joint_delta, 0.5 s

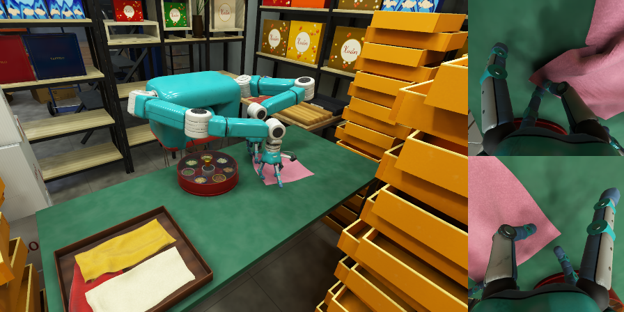R joints 100 4 -80 52 -87 84 -9, 504 84 32, 5 -1 -100, -25 -97 0, 43, tips 0 -29 123, 91 0 113, 0 28 123, -96 0 108. L joints 92 54 -85 134 -92 77 158, 319 149 28, 0 0 -100, 50 87 0, 0, tips 0 1 123, 75 0 122, 0 -8 127, -75 0 122. Torso joints 318. Base. Camera 1097 -560 648, -68 52 -52, 59 81 4

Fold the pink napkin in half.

R484492490492491484498501t500500500i504500496m500500500r500500500 Lt500473478i501500500m500545457r500500500 B500500500
